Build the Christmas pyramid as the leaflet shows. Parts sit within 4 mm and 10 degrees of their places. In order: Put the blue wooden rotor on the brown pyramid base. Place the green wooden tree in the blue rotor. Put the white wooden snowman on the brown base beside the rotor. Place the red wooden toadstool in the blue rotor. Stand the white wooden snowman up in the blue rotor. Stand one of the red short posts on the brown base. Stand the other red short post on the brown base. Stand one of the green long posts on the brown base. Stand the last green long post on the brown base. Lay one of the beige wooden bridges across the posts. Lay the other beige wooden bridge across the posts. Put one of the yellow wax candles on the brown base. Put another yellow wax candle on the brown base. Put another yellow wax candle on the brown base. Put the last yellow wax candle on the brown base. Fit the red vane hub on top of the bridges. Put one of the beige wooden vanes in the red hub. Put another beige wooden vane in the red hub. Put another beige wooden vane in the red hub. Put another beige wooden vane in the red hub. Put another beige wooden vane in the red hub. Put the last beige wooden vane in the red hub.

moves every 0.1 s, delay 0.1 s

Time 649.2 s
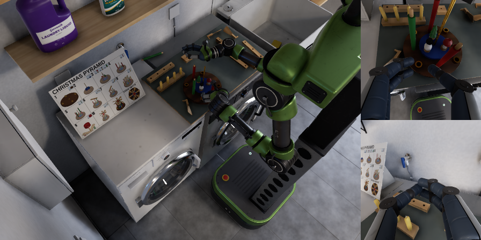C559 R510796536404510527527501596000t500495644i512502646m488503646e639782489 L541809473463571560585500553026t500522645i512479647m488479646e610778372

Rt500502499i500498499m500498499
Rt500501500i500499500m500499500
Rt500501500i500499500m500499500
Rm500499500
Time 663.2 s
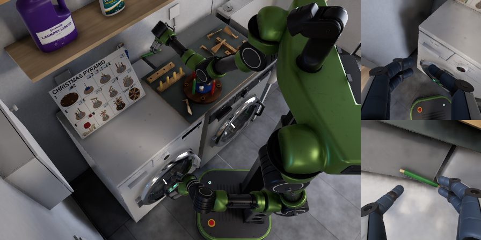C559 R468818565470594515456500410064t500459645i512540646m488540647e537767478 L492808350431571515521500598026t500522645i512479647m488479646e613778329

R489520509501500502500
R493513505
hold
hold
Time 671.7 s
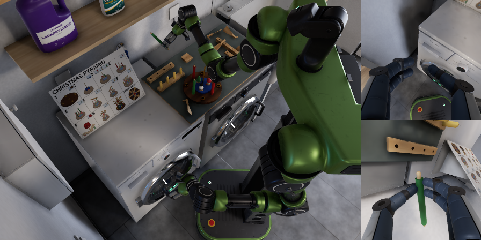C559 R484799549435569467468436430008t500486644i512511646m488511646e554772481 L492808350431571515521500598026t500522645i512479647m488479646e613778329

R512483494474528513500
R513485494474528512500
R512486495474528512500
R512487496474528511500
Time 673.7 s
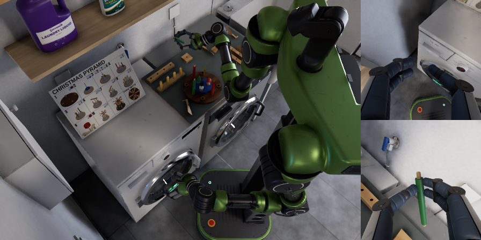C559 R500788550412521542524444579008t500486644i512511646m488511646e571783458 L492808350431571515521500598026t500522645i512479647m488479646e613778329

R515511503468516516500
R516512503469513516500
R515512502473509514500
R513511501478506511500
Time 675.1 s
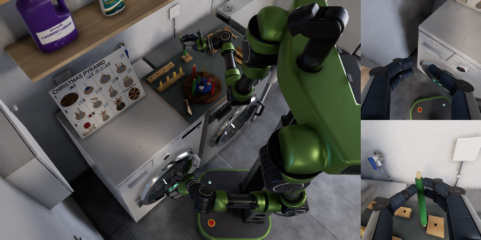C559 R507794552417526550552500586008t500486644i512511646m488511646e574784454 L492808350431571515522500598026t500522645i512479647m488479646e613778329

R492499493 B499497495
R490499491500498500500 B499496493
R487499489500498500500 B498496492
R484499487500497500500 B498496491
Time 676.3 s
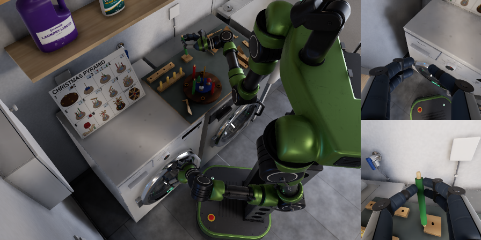C559 R509794554418526551553500585008t500486644i512511646m488511646e581785456 L493808365433571521530500595026t500522645i512479647m488479646e611778333

R467500474500495500500 B496491482
R465499472500495500500 B496491481
R464499471500494500500 B496491480
R462499470500494500500 B496491479
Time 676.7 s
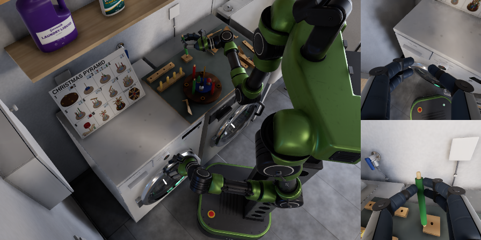C559 R509794554418526551553500585008t500486644i512511646m488511646e586785458 L494808374434571524535500594026t500522645i512479647m488479646e610778336

R461499468501494501500 B496490479
R460499467501494501500 B495489478
R458499467500494500500t500513495m500487495 B495489477
R458499466500493500500 B495489477
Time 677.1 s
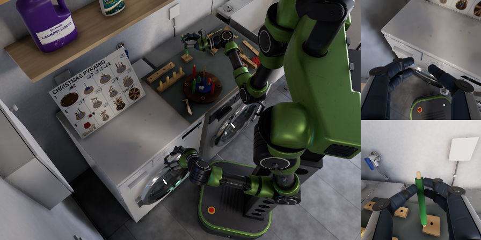C559 R510794555418526551553500585008t500486644i512511646m488511646e592786460 L495809384435571528540500591026t500522645i512479647m488479646e609778339

R457499465500493500500 B495489476
R455499464500493500500 B495489476
R454499463500493500500 B495489475
R454499463500493501500 B495488475
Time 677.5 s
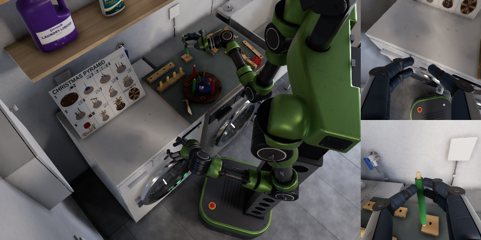C559 R510794555418526551553500585008t500486644i512511646m488511646e599786463 L498809396437571533547500588026t500522645i512479647m488479646e608778343

R453499462500493501500 B494488474
R453499462500493501500 B494488474
R453499462500492500500 B494488474
R452498461500492500500 B495488474
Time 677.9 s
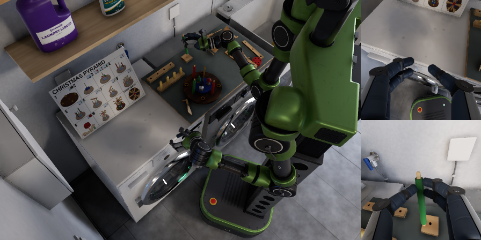C559 R510794556418526552554500584008t500486644i512511646m488511646e607786466 L501809408440571537553500585026t500522645i512479647m488479646e607778347

R452499461500492500500 B495488474
R451499462500492500500 B494488474
R451499461500492500500 B494488474
R452499461500493500500 B494488474
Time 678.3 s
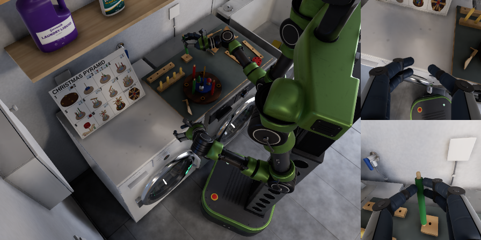C559 R510794556418526551553500585008t500485644i512511646m488511646e614786471 L506809420443571542559500580026t500522645i512479647m488479646e607778351

R453499461500493500500 B495488474
R452499462500493500500 B495488474
R452499462500492500500 B495488475
R453499463500492500500 B494488475
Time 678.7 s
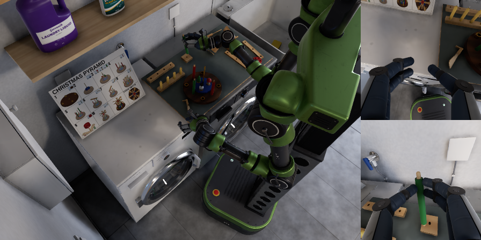C559 R511794556419526552554500584008t500485644i512511646m488511646e622785477 L512809433447571546566500575026t500522645i512479647m488479646e607778357

R454499463500493501500 B494488475
R455498463500493501500 B495489475
R456499464500493500500 B495489476
R456499465500493500500 B495489477
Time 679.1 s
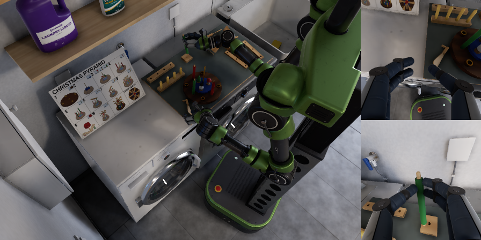C559 R511794556418526552553500585008t500485644i512511646m488511646e627785481 L518808444450571550571500570026t500522645i512479647m488479646e608778361

R457499466500493500500 B495489478
R459499467500494500500 B496490478
R460498468500494500500 B496490478
R461499468500494500500 B496491479
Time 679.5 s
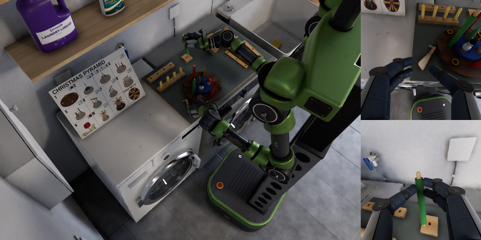C559 R510794556418526551553500585008t500485644i512511646m488511646e629784485 L524809452453571553575500566026t500522645i512479647m488479646e608778363

R462499470500494500500 B496491480
R464499471500494500500 B496491481
R466499473500495500500 B496491482
R467499474500495500500 B496492483
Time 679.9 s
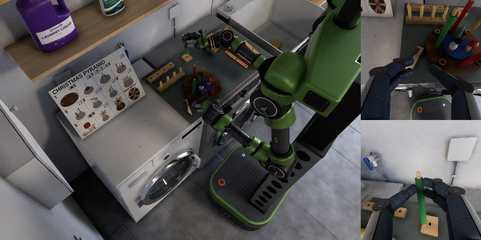C559 R510794556418526551553500585008t500485644i512511646m488511646e633783489 L530809461457571556579500561026t500522645i512479647m488479646e609778367

R469499475500495500500 B496493484
R471499476500495500500 B497493485
R473498478500496500500 B497493486
R475500479500496500500 B497494487
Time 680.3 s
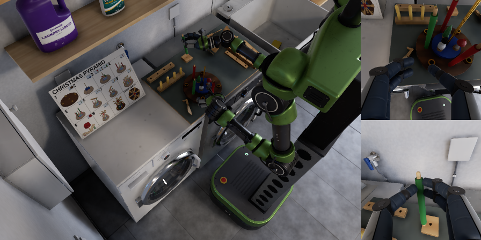C559 R510794555418526551553500585008t500485644i512511646m488511646e634782491 L535808467459571558582500557026t500522645i512479647m488479646e610778370

R476499482500496500500 B497494488
R479499482 B498495489
R481499484500497500500 B498495490
R483499486500497500500 B498496491
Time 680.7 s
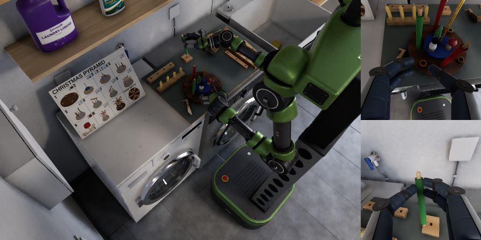C559 R509794555418526551552500585008t500485644i512511646m488511646e635781492 L539809470461571559584500555026t500522645i512479647m488479646e610778371

R485499488 B499496492
R487499489500498501500 B499497493
R490499491 B499498495
R492499493500499500500 B499498496
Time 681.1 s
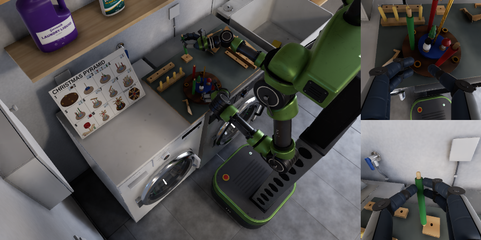C559 R509794555418526551552500585008t500485644i512511646m488511646e635780493 L542809474463571560585500552026t500522645i512479647m488479646e611778372

R495498494
R496499496500499500500 B500499498
hold
hold
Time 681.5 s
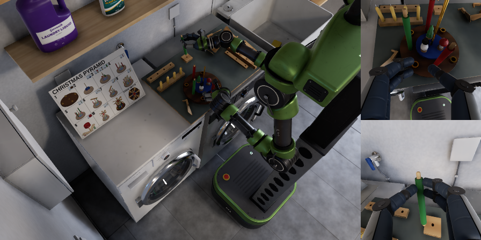C559 R508794555418526550552500585008t500485644i512511646m488511646e635779493 L543809475463571560586500552026t500522645i512479647m488479646e611778373

hold
hold
R508499492500499501500
R517499485501498502500
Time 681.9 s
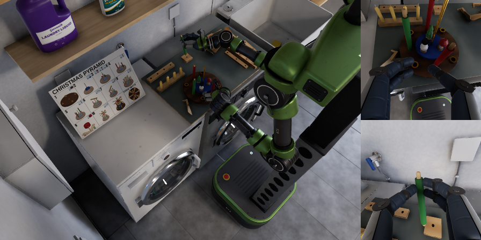C559 R508794554417526550552500586008t500485644i512511646m488511646e635779493 L543809475463571560586500552026t500522645i512479647m488479646e611778373

R531500472502496504500
R542500462504494507500
R552500452505491509500
R559501446505489511500
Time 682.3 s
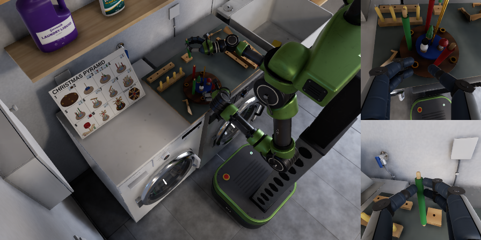C559 R519794545414520546547500588008t500485644i512511646m488511646e647784486 L543809475463571560586500552026t500522645i512479647m488479646e611778373

R561502442505488512500
R562503441505488511500
R559504442505489510500
R554504445504491509500
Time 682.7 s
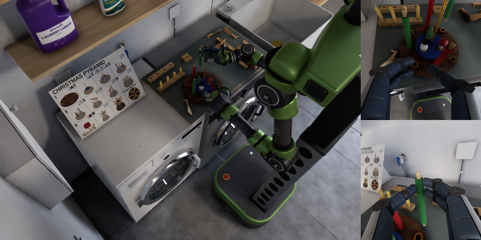C559 R535794529408509537537501593008t500485644i512511646m488511646e661786476 L543808475463571560586500552026t500522645i512479647m488479646e611778373

R544506454503492507500
R533509465503494506500
R520513479
R511517489
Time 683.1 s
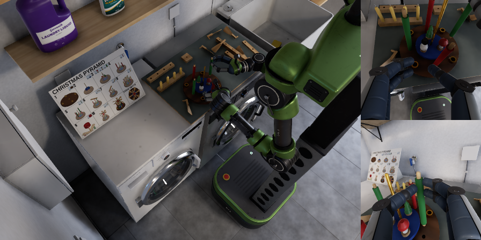C559 R549797515404501529529500596008t500485644i512511646m488511646e677784465 L543808474463571560586500552026t500522645i512479647m488479646e611778373

R504514496
hold
hold
R501501499
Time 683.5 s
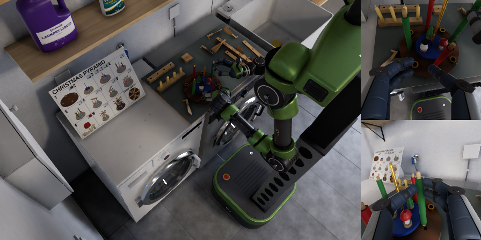C559 R550800514404500529529500596008t500485644i512511646m488511646e677784465 L543809475463571560586500552026t500522645i512479647m488479646e611778373

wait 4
R500500500
hold
hold
R501500500
hold
hold
R501500501
R503501502499500500500
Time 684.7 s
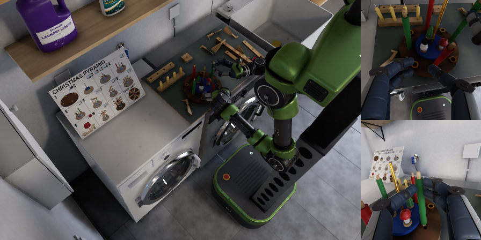C559 R550801514404500529529500596008t500485644i512511646m488511646e677784465 L543809475463571560586500552026t500522645i512479647m488479646e611778373

R503502502
R503504501
R502506500
R501507500
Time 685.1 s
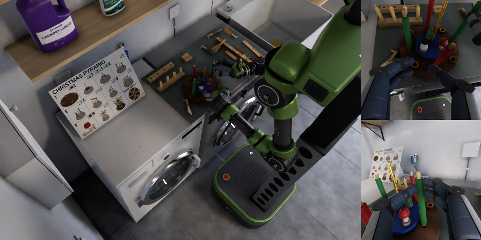C559 R551802515404500529529501596008t500485644i512511646m488511646e677784464 L543809475463571560586500552026t500522645i512479647m488479646e611778373

R500507500
R500507499
R500507499
R501507499
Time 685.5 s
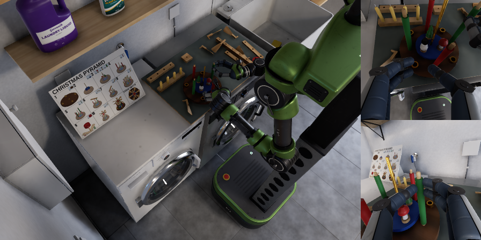C559 R551804515404500529529501596008t500485644i512511646m488511646e676784465 L543809475463571560586500552026t500522645i512479647m488479646e611778373

R501506500
hold
hold
R500500499
